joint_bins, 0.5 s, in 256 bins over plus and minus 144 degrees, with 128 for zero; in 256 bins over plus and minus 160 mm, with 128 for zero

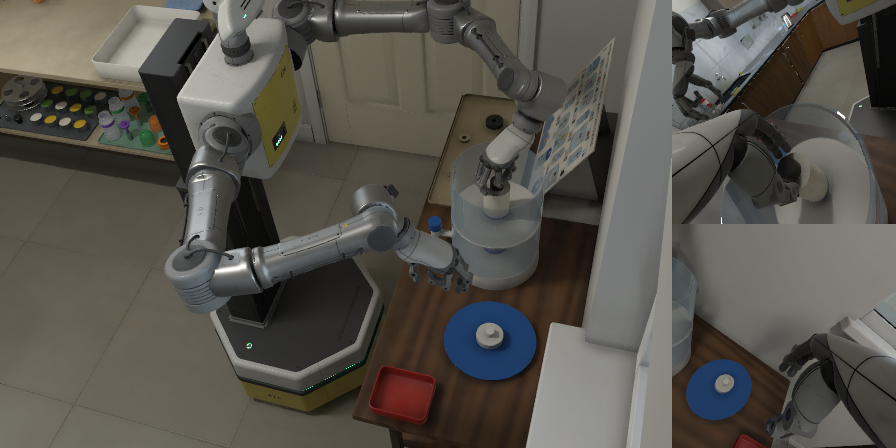R joints 69 90 -55 102 -97 66 -147, 607 -380 1099, 0 0 -100, 100 1 0, 67, tips 12 9 134, 26 92 136, 7 93 136, -11 43 71. L joints 91 28 -67 67 126 -83 -70, 657 -42 1036, 1 -2 -100, 59 80 -1, 44, tips 14 -21 134, 26 -81 136, 7 -81 136, -11 -43 71. Torso joints 699. Base. Camera 866 -1249 2382, -30 57 -76, 94 32 -13

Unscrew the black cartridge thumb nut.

128 128 128 128 128 128 128 166 128 128 128 128 128 128 128 128 128 128 128 128 130 124 127 120 129 120 117 108 128 128 128 128 128 128 128 128 128 128 128 128 128 128 128 128
